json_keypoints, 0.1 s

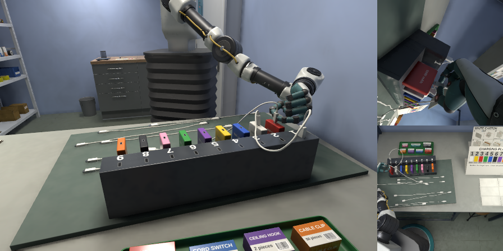R 427 -583 137, -82 -53 -24, 54 -84 -1, 1, tips 15 35 106, 19 57 109, 7 45 63, -10 43 56, -22 42 51. Base. Camera 385 -1169 347, -29 87 -39, 95 31 -2
{"arm": {"points": [525.0, -520.3, 165.6, 421.4, -574.8, 137.3, 432.6, -592.2, 137.1], "thumb": [15.3, 35.1, 106.3], "index": [18.9, 57.0, 109.3], "middle": [6.6, 44.6, 62.7], "ring": [-10.2, 43.5, 55.9], "little": [-22.1, 42.1, 51.3]}, "base": [0.0, 0.0, 0.000]}

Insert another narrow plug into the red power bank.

{"arm": {"points": [523.9, -519.4, 162.9, 420.4, -574.3, 134.9, 431.3, -591.1, 134.7], "thumb": [15.3, 34.2, 106.3], "index": [18.9, 58.0, 109.3], "middle": [6.6, 44.2, 63.4], "ring": [-10.3, 43.7, 55.5], "little": [-21.7, 42.1, 51.4]}}
